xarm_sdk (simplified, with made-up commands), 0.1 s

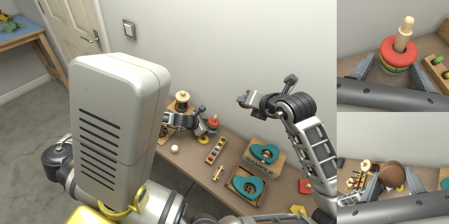R 472 -235 306, 65 34 -68, 19 -94 -29, 48. L 539 -148 22, 56 -62 -55, -75 -66 -3, 74. Base. Camera -24 -142 736, 60 24 -77, 41 -91 3
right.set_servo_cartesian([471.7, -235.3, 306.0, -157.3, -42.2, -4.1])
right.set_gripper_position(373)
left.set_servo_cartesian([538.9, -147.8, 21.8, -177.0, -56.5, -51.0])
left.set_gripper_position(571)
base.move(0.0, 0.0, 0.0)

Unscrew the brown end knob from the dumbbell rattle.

right.set_servo_cartesian([471.5, -235.4, 306.1, -157.3, -42.2, -4.1])
right.set_gripper_position(236)
left.set_servo_cartesian([538.9, -148.1, 41.5, -178.3, -55.3, -47.0])
base.move(-0.1, 0.0, 0.0)
